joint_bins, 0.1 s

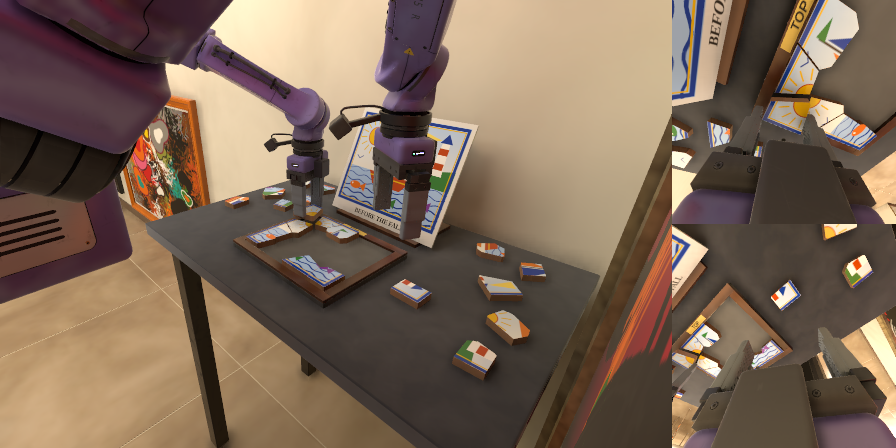R joints 149 37 20 114 -35 -65 86, 461 -260 951, 0 0 -100, -52 -85 0, 94. L joints 105 7 51 73 -41 -73 -4, 556 34 849, 0 0 -100, -98 -22 0, 58. Torso joints 729. Base. Camera 31 -531 1179, 66 60 -44, 68 -73 2

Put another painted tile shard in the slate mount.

128 128 128 128 128 128 128 255 127 128 128 129 127 130 128 142 128 128 128 128
